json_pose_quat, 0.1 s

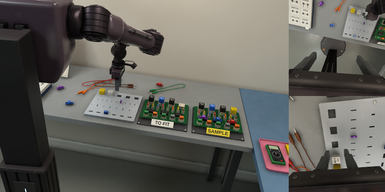R 496 -251 64, 0 0 -100, -99 12 0, 39. L 304 -52 415, 0 0 -100, 0 -100 0, 110. Base. Camera -820 -421 824, 85 1 -52, 5 -100 6
{"right": {"position": [0.496, -0.251, 0.064], "rotation": [0.001, -0.663, 0.749, 0.000], "gripper": 0.039}, "left": {"position": [0.304, -0.052, 0.415], "rotation": [0.001, -1.000, 0.000, 0.001], "gripper": 0.110}, "base": [0.000, 0.000, 0.000]}

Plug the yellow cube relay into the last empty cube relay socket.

{"right": {"position": [0.506, -0.202, 0.063], "rotation": [0.002, -0.662, 0.750, 0.001]}, "left": {"rotation": [0.002, -1.000, 0.000, 0.002]}}
